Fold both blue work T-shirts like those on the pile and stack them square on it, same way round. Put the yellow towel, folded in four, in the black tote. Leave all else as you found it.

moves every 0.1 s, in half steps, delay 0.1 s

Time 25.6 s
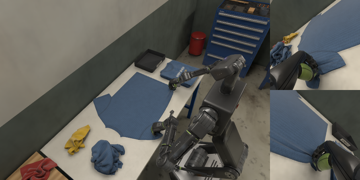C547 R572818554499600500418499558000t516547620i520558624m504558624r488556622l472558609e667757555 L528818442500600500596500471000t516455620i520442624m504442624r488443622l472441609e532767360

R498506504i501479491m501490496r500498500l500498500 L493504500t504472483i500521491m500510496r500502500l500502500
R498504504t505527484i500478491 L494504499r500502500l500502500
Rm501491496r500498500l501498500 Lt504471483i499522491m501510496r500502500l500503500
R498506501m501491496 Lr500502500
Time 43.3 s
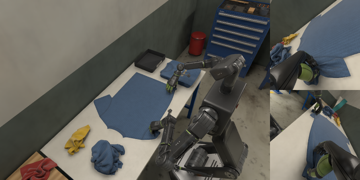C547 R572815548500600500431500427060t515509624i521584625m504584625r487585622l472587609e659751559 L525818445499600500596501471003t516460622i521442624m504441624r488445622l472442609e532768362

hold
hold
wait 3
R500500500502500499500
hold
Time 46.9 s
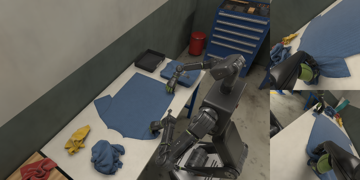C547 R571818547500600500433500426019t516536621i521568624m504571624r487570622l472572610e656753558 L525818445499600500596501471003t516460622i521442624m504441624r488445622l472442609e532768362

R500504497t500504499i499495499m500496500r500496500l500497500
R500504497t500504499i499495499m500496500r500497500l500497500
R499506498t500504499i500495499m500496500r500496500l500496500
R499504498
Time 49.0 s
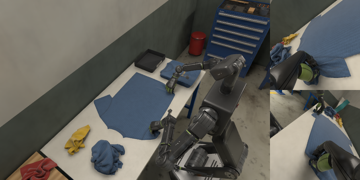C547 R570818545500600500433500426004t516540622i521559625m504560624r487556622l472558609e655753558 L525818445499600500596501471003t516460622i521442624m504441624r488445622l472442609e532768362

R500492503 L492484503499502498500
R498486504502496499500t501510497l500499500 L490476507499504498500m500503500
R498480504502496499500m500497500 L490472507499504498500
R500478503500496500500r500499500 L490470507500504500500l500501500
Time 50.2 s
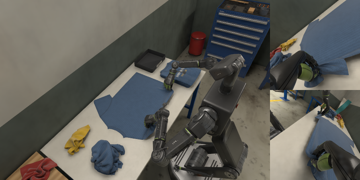C547 R566810549508600495437501422003t516541623i521560625m504559625r487555622l473556609e648751559 L516805450505600496592493462002t516459622i521442625m504442625r488446622l472443609e526763366

R490488507497498492500 L480478513499506496500t500488496r500501500
R490486507497498492500i499490497 L481478511498506494500
R490488507495500494500 L480478513498506494500
R490488507494500492500l500499500 L481480511498506497500i499509497m500503499
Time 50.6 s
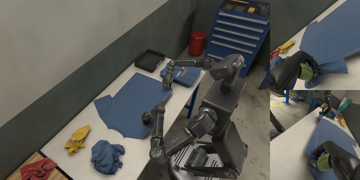C547 R564808550514599491438502422003t516541623i521559625m505559625r487555622l473556609e642751558 L511801453509599494590489458002t516459623i521442625m504442625r488446622l472444609e523761369

R492488509494498492500r500499499 L482478513498506497500l501501500
R492488506495498494500m500496498 L481478514499506496500
R492488506497498492500 L480478513498506494500
R490488507497498492500 L481478511496506495500
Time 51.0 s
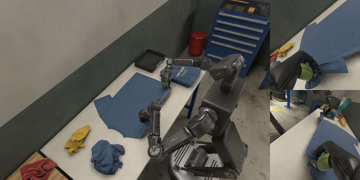C547 R562806552519597487439502421003t516540623i521559625m505558625r487554621l473555609e636750558 L507797456512599492588486454002t516459623i520441625m504442625r488447622l473445609e521760372

R490488507494498492500 L481478511498506497500m500503499
R490488507494498492500 L481478511499506496500
R492488506497498492500 L480478513498506494500
R492488506497500492500 L480478513496506495500
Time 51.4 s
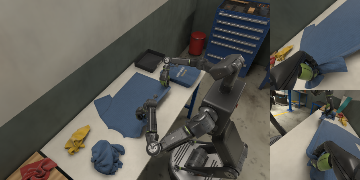C547 R560804553525595484440502420003t516540623i521559625m504558625r487554621l473555609e628749556 L503792459516598490585481451002t516459623i520442625m504443625r488447622l473445609e519758376

R493488508495500494500 L483480510498506497500
R495492504 L490486507
hold
L502498499500500500500
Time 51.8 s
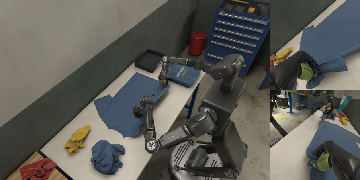C547 R558802554529594481440502420003t516540623i521559625m504558625r487554621l473555609e623747554 L499789461518598488583479448002t516459623i520442625m504443625r488447622l473445609e517756379

hold
L502498499
hold
Lr500501500
R503496498
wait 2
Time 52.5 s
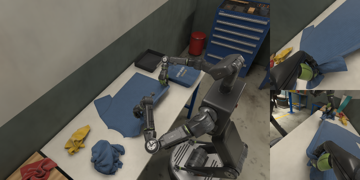C547 R558802554529594482440503420003t516540623i521559625m504558625r487554621l473555609e623747554 L499789461518598488583478448002t516459623i520442625m504443625r488447622l473445609e517756379

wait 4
R504498499 L503498498
R506498498 L505498496 B502500500
R508498494 L508498494 B503500500
R510498493 L508498494 B505500500
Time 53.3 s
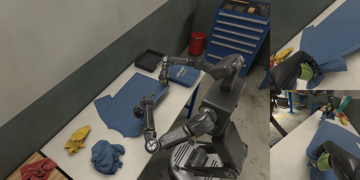C547 R559802554529594482440503420003t516540623i521559625m504558625r487554621l473555609e623747555 L500789461518598488583479448002t516459623i520442625m504443625r488447622l473445609e517756379

R513498490 L511498492 B507500500
R514498489 L514498489e499494488 B509500500
R518500487 L518498487 B510500500
R521498485499500498500 L520498483 B511500500
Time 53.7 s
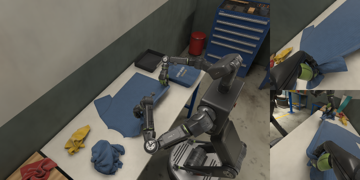C547 R558802554529594482440503420003t516540623i521559625m504558625r487554621l473555609e625748558 L499789461518598488583479448002t516459623i520442625m504443625r488447622l473445609e514756379

R523496483 L523498483 B512500500
R524498482e526496508 L524498482 B513500500
R524500482 L523498481 B514500500
R527498483 L525498479 B516500500
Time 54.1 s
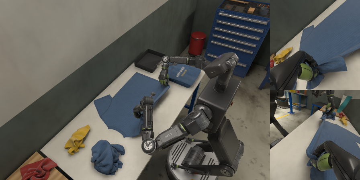C547 R559802554529594481440503420003t516540623i521559625m504558625r487554621l473555609e626748562 L500789461517598488583479448002t516459623i520442625m504443625r488447622l473445609e511755379

R527498480 L526498481 B516500500
R527498480 L527498480 B516500500
R529498479 L529498479 B516500500
R531498477 L529498479 B517500500
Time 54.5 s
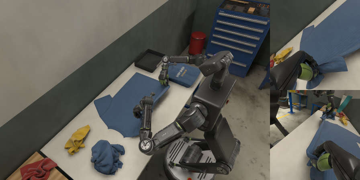C547 R558802554529594481440503420003t516540623i521559625m504558625r487554621l473555609e628749568 L499789461518598488583479448002t516459623i520442625m504443625r488447622l473445609e507755379

R527498480 L526498478 B516500500
R526498481 L525498479 B516500500
R527498480 L526498481 B516500500
R526498481 L526498481 B515500500
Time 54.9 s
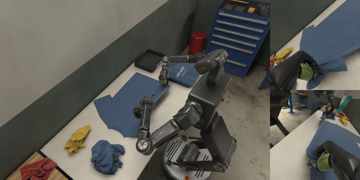C547 R559802554529594481440503420003t516540623i521559625m504558625r487554621l473555609e629749573 L500789461518598488583479448002t516459623i520442625m504443625r488447622l473445609e503754379

R523498483 L524498482 B514500501
R523498483 L521498482 B513500501
R521498485 L521498485 B512500500
R518498484 L518498487 B510500499
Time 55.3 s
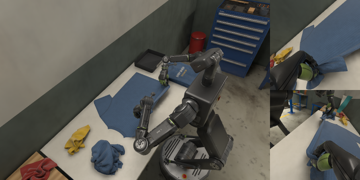C547 R558802554529594482441503420003t516540623i521559625m504558625r487554621l473555609e629749577 L499789461518598488583479448002t516459623i520442625m504443625r488447622l473445609e499753379

R516498488 L515498487 B509500500
R514498489 L514498489 B508500500
R511498492 L511498492 B506500500
R506498495 L508498494 B504500500
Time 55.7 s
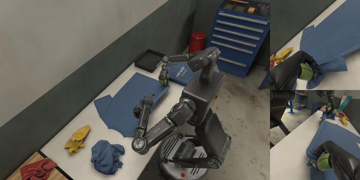C547 R558802554529594481440503420003t516540623i521559625m504558625r487554621l473555609e630748580 L500789461518598488583479448002t516459623i520442625m504443625r488447622l473445609e497752379

R505498496
hold
hold
hold
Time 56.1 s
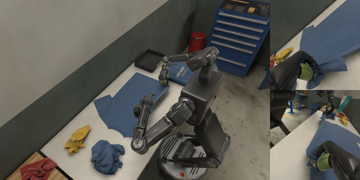C547 R558802554529594481440503420003t516540623i521559625m504558625r487554621l473555609e630748580 L500789461518598488583478448002t516459623i520442625m504443625r488447622l473445609e496752379

hold
hold
hold
R495500504498500497500 L492504506500502497500
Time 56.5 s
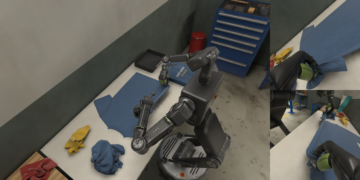C547 R558802554529594481440503420003t516540623i521559625m504558625r487554621l473555609e630748580 L500789461518598488583478448002t516459623i520442625m504443625r488447622l473445609e496752379

R489500508495498494500 L481508511498506494500
R484502512494498492500 L476510515498508494500
R484502512493498490500 L475510516500508493500
R486502511493498490500 L476510515500506493500
